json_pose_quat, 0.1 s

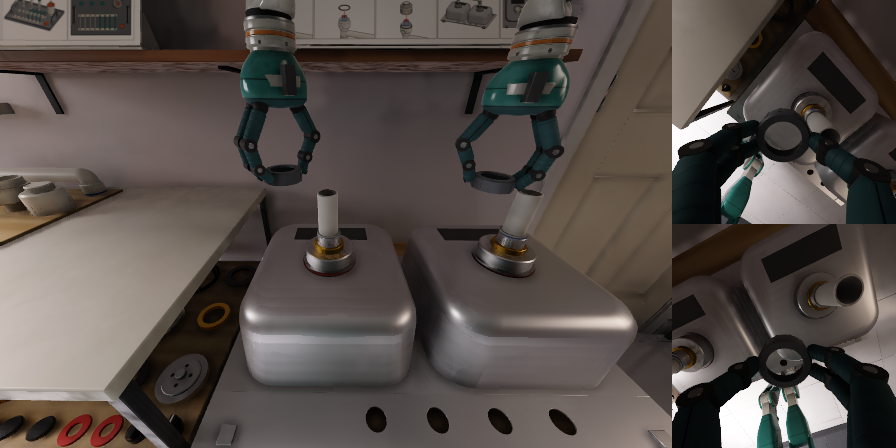R 542 -250 159, -1 -1 -100, -36 -93 1, 49, tips 0 -33 145, 12 32 146, -12 33 146. L 550 82 168, 1 2 -100, 64 -77 -1, 49, tips 0 33 145, 12 -34 146, -12 -32 146. Base. Head 0 30. Camera 199 0 269, 87 0 -50, 0 -100 0
{"right": {"position": [0.542, -0.250, 0.159], "rotation": [0.004, 0.983, -0.184, -0.004], "gripper": 0.049, "thumb": [0.000, -0.033, 0.145], "index": [0.012, 0.032, 0.146], "middle": [-0.012, 0.033, 0.146]}, "left": {"position": [0.550, 0.082, 0.168], "rotation": [0.009, -0.941, -0.339, -0.006], "gripper": 0.049, "thumb": [0.000, 0.033, 0.145], "index": [0.012, -0.034, 0.146], "middle": [-0.012, -0.032, 0.146]}, "base": [0.000, 0.000, 0.000], "head": [0.000, 0.522]}

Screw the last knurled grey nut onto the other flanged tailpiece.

{"right": {"position": [0.542, -0.249, 0.159], "gripper": 0.034, "thumb": [0.000, -0.017, 0.141], "index": [0.012, 0.020, 0.144], "middle": [-0.012, 0.020, 0.143]}, "left": {"gripper": 0.034, "thumb": [0.000, 0.017, 0.141], "index": [0.012, -0.020, 0.143], "middle": [-0.012, -0.018, 0.142]}, "base": [-0.001, -0.021, 0.000]}
